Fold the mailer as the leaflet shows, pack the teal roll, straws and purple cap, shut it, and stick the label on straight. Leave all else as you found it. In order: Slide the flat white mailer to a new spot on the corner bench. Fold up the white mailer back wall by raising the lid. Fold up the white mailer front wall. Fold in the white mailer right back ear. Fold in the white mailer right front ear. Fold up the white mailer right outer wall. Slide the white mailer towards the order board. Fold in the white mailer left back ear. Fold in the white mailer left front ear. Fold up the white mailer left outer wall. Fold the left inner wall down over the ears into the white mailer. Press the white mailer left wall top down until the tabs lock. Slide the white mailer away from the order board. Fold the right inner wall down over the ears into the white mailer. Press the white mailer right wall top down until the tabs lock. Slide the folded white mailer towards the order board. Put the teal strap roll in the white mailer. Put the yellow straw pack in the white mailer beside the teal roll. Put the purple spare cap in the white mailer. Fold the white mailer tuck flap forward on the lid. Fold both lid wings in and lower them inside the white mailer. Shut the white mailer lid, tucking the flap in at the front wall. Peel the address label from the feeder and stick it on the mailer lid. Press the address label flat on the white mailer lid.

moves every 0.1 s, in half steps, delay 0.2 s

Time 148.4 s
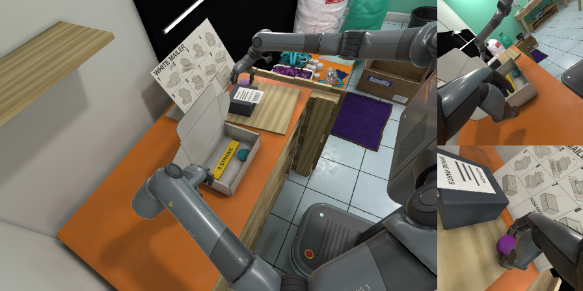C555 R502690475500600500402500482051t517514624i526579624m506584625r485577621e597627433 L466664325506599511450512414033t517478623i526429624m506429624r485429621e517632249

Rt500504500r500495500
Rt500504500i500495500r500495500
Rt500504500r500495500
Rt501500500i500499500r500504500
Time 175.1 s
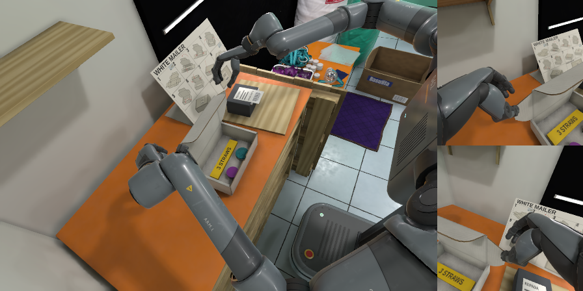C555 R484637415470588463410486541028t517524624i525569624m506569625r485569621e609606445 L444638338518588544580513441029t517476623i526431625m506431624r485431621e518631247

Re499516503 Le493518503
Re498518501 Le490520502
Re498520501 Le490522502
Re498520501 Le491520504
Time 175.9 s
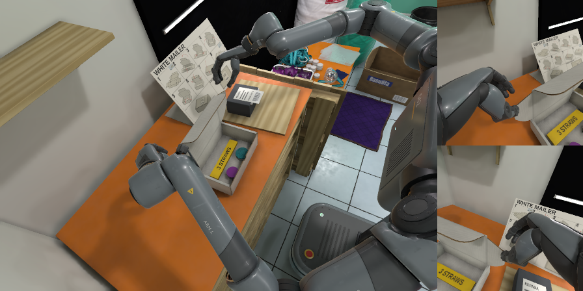C555 R484637415470588463410486541028t517524624i525569624m506569625r485569621e609613445 L444638338518588543580513441029t517476623i526431625m506431624r485431621e514639248

hold
hold
R495524487499502498500 L506524508499496498500
R488544475 L511546517
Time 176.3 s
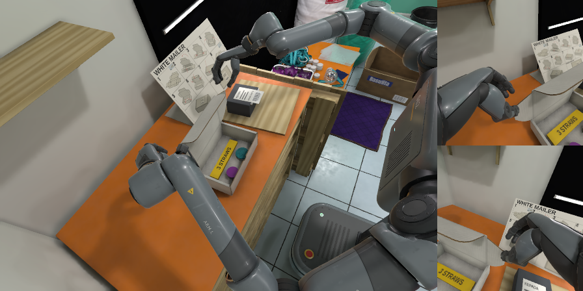C555 R484636415470588463410486541028t517524624i525569624m506569625r485569621e608613445 L444638338518588543580513441029t517476623i526431625m506431624r485431621e514639248

R485548474499502498500 L510548520501496497500
R486538482 L507536517
R489532485 L506532515
R492530486 L506528515
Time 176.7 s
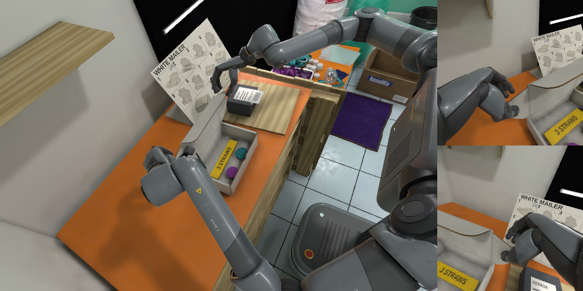C555 R481645411471588463410488542028t517524624i525569624m506569625r485569621e605618444 L446646342518588544581512443029t517476623i526431625m506431624r485431621e516643248

R495518493 L504518509
L502506504
R500500500
hold
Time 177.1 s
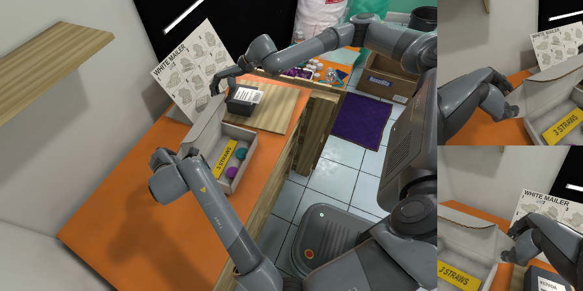C555 R480650409471588463410488542028t517524624i525569624m506569625r485569621e603621443 L446650344518588544581512443029t517476623i526431625m506431624r485431621e517645249

hold
hold
R500498500 L502498499
R502496499
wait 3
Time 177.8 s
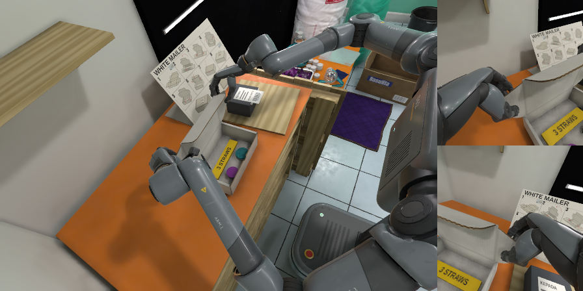C555 R480649409471588463410488542028t517524624i525569624m506569625r485569621e604621443 L447650344518588544581512443029t517476623i526431625m506431624r485431621e517645249

Rt500503500i500498500m500497500r500497500 Lt500498501i500503500m500502501r500503500
Rt500506500i500496500m500495500r500495500 Lt500496501i500505500m500504501r500506500
Rm500495500 Lt500496500i500505500m500505500
Rt500505500i500496500m500495500r500495500 Lt500494500i500505500m500506500r501506500
Rt500505500i500496500m500495500r500495500 Lt500495500i500505500m500506500r501506500
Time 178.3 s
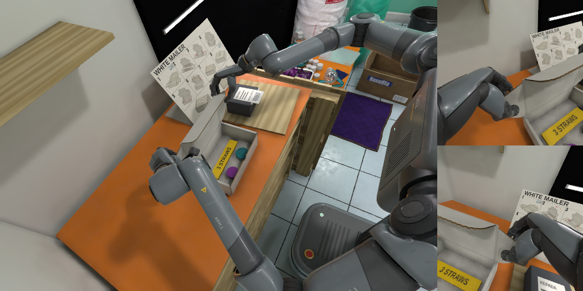C555 R480649409471588463410488542021t517528624i525566624m506566625r486565621e604621443 L447650344518588544581512443023t517474624i525434625m506434625r486435621e517645249

Rt500505500i500496500m500495500r500495500 Lt500495500i500505500m500505500r501506500
Rt500505500i500496500m500495500r500495500 Lt500495500i499505500m500506500r501506500
Rt500505500i500496500m500495500r500495500 Lt500495500i499505500m500506500r501506500
Rt499505500i500496500m500495500r500495500 Lt500495500i499506500m500506500r500505500
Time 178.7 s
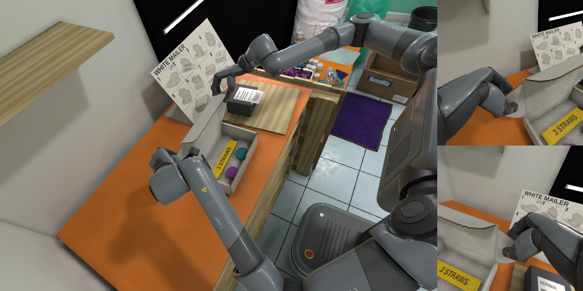C555 R480649409471588463410488542010t517534624i525561624m506560625r486559621e604621443 L447650344518588544581512443011t517468624i525440625m506441625r486443621e517645249

Rt499505500i500496500m500495500r500495500 Lt500495500i499506500m500505500
Rt500505500i500495500m500495500r500496500 Lt500494500i500501500
Rt500502499i500498500m500499499r500497500 Lt500493498i500505498m500502499r500505499
Rt502513495i500494498m500497498r500497500 L500500500t502482492i499512494m500505496
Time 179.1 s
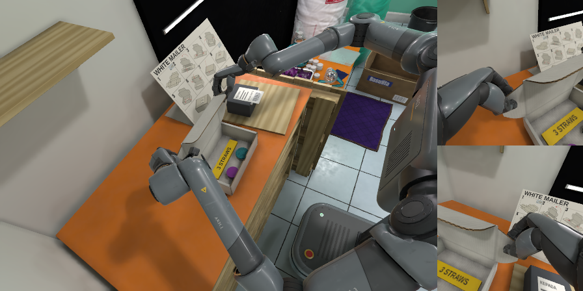C555 R480649409471588463410488542001t517538624i524557625m506554625r487553621e604621443 L447650344518588544581512443000t517463624i524445626m506447625r487448621e517645249

Rt503525489i499488495m500493496 Lt504472486i498518492m500509495
Rt505532484i499483492m500490495r500495498 Lt504469484i498519491m500509495r500504498
Rr500494497 Lr500504498
R502500499502502499500i499483492m500490495 L502498499500498500500t504470485i498519491
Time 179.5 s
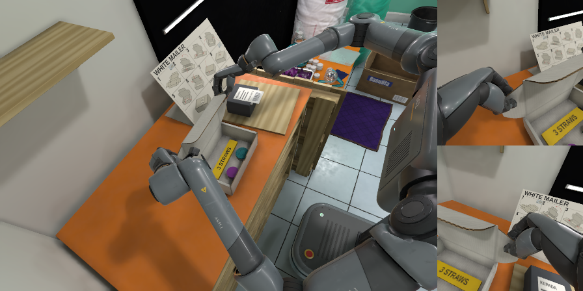C555 R480649409471588463410488542000t517541623i524556625m506553625r487551621e604621443 L447650344518588544581512443000t517461623i524446625m506448624r487451621e517645249

R503502497505512507500 L506500498500486506500
R508500492507524512500t504531485 L511502495504472509500
R511500489506532510500 L516500496504466509500
R508500488504534505500 L515500500504464509500
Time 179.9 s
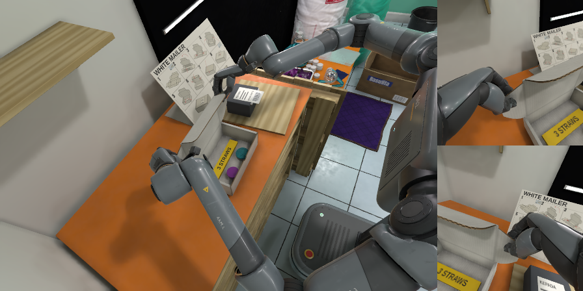C555 R480649409466588467413484547000t517541623i524555624m506553625r487550621e604624442 L447650344512588546585515449000t517460623i524446625m506448624r487451621e520647247

R505500487498536501500e480518489 L514500503504462505500
R507502484496536500500e476512488 L516502502502462499500
R506500482493534499500 L517500504503464497500
R506500482492534497500 L518500506502464495500
